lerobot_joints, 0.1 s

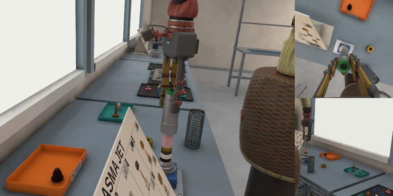R joints -44 14 34 91 0 40 -167, 431 386 245, 0 0 -100, 51 -86 0, 40. Torso joints 347. Camera 349 1022 460, 21 -92 -31, -97 -25 8
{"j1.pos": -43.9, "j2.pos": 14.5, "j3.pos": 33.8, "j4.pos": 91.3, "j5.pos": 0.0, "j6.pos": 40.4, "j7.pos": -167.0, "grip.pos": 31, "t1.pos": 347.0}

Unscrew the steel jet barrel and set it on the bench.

{"j1.pos": -43.9, "j2.pos": 13.3, "j3.pos": 32.8, "j4.pos": 91.4, "j5.pos": 0.0, "j6.pos": 42.5, "j7.pos": -167.1, "grip.pos": 24, "t1.pos": 347.0}
